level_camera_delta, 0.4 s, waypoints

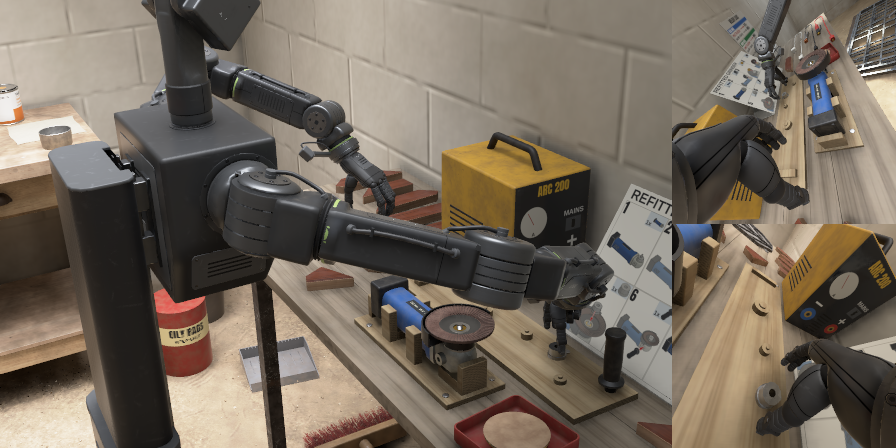R 345 814 1287, 0 100 0, 2 0 100, 70, tips 12 -3 104, 20 80 106, 5 80 105, -8 34 56, -18 33 50. L 25 677 1550, 0 100 0, -84 0 55, 62, tips 13 -2 104, 17 -76 105, 3 -77 105, -10 -77 102, -23 -76 91. Base. Camera 856, -2 41 91, 100 5 0

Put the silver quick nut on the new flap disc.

R501519500500507499478t500514500i500489500m500489500r500500499l501500499 L500500500500500500501t500500500i500500500r500500500l500498499 B500500500
